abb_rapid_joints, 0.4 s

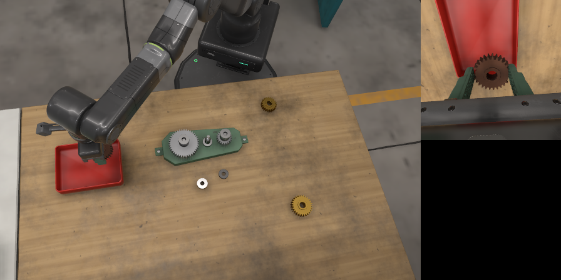R joints 13 57 31 0 93 -130, 724 -219 91, 0 1 -100, -89 -45 0, 53. Torso joints 345. Base. Camera 952 85 929, -38 -5 -92, -29 96 7
MoveAbsJ [13.0,57.0,30.5,0.4,92.7,-129.8], vmax, fine, tool0;
g_MoveTo 52.5;
Set_torso [344.6];
Set_base [0.0,0.0,0.0];

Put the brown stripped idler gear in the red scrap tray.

MoveAbsJ [15.1,62.4,23.9,0.3,93.8,-131.9], vmax, fine, tool0;
g_MoveTo 42.2;
Set_base [0.0,-0.2,0.0];
